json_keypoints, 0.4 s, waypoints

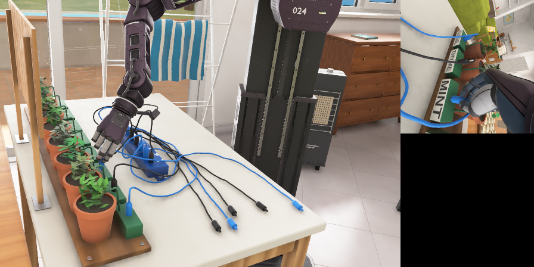R 360 -506 80, 2 -46 -89, 100 4 0, 2, tips 12 32 103, 20 48 105, 5 47 105, -8 34 54, -18 33 49. Base. Camera 1209 -298 536, -92 3 -40, -1 100 9
{"arm": {"points": [357.5, -451.1, 186.7, 348.7, -506.9, 80.2, 371.1, -506.0, 80.3], "thumb": [12.5, 32.4, 103.1], "index": [20.0, 47.7, 104.6], "middle": [4.7, 47.3, 104.7], "ring": [-8.4, 33.9, 54.4], "little": [-17.8, 32.5, 48.7]}, "base": [0.0, 0.0, 0.000]}

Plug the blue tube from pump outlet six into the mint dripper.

{"arm": {"points": [356.3, -449.6, 177.0, 348.1, -504.7, 70.2, 368.1, -504.0, 70.2], "thumb": [17.0, 62.1, 86.9], "index": [16.5, 30.6, 97.4], "middle": [3.5, 31.6, 95.8], "ring": [-8.4, 33.8, 51.0], "little": [-17.3, 32.5, 45.7]}, "base": [-0.1, 0.1, 0.000]}
